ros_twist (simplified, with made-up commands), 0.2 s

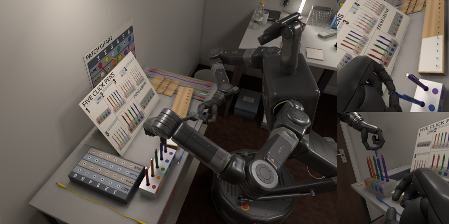R 375 112 855, 3 89 -45, 86 20 46, 4, tips 17 33 106, 18 61 108, 6 43 74, -10 40 66, -21 39 60. L 554 322 963, 0 0 -100, -50 87 0, 0, tips 18 -36 106, 19 -54 107, 6 -45 64, -10 -42 57, -22 -41 52. Base. Camera 442 915 1695, 10 -71 -70, -99 -14 0

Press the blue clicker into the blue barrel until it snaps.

right_twist: {linear: {x: 0.000, y: 0.000, z: 0.000}, angular: {x: 0.00, y: 0.00, z: 0.00}}
right_gripper: {position: 0.004}
right_thumb: {thumb_x: 0.000, thumb_y: 0.000, thumb_z: 0.000}
right_index: {index_x: 0.000, index_y: 0.000, index_z: 0.000}
right_middle: {middle_x: 0.000, middle_y: 0.000, middle_z: 0.000}
right_ring: {ring_x: 0.000, ring_y: 0.000, ring_z: 0.000}
right_little: {little_x: 0.000, little_y: 0.000, little_z: 0.000}
left_twist: {linear: {x: -0.001, y: -0.011, z: 0.002}, angular: {x: 0.00, y: 0.00, z: 0.00}}
left_gripper: {position: 0.000}
left_thumb: {thumb_x: 0.000, thumb_y: 0.000, thumb_z: 0.000}
left_index: {index_x: 0.000, index_y: 0.000, index_z: 0.000}
left_middle: {middle_x: 0.000, middle_y: 0.000, middle_z: 0.000}
left_ring: {ring_x: 0.000, ring_y: 0.000, ring_z: 0.000}
left_little: {little_x: 0.000, little_y: 0.000, little_z: 0.000}
cmd_vel: {linear: {x: 0.000, y: 0.000}, angular: {z: 0.00}}
